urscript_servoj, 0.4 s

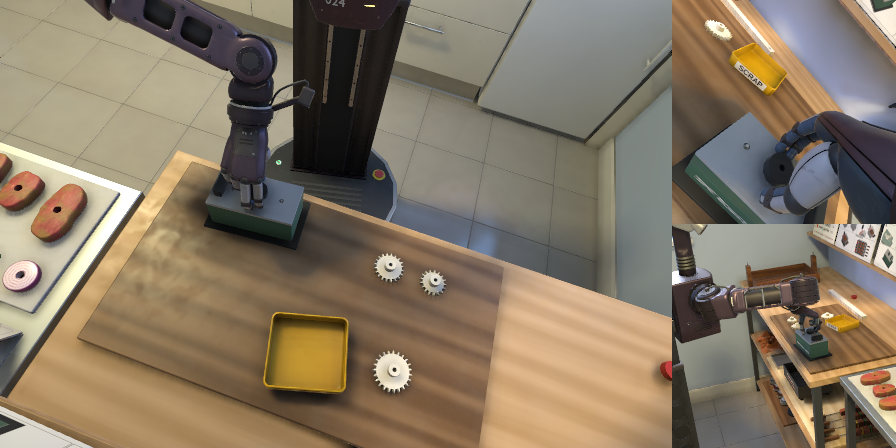R joints 103 46 -117 129 -132 71 -83, 459 -119 98, -1 1 -100, 100 -3 -1, 39, tips 12 14 104, 20 65 106, 5 65 106, -8 34 51, -18 34 47. Torso joints 612. Base. Camera 818 -14 665, -48 4 -88, -8 99 9
servoj([1.8041, 0.8068, -2.0403, 2.2576, -2.3123, 1.2318, -1.4564])
rq_move(133)
set_thumb([0.012, 0.014, 0.104])
set_index([0.020, 0.065, 0.106])
set_middle([0.005, 0.065, 0.106])
set_ring([-0.008, 0.034, 0.051])
set_little([-0.018, 0.034, 0.047])
set_torso([0.612])
set_base([0.000, 0.000, 0.0000])

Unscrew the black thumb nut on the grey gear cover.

servoj([2.0114, 0.3798, -2.2849, 2.0633, -1.8324, 1.4410, -0.5819])
set_thumb([0.012, 0.013, 0.105])
set_ring([-0.008, 0.035, 0.055])
set_little([-0.018, 0.033, 0.050])
set_torso([0.611])
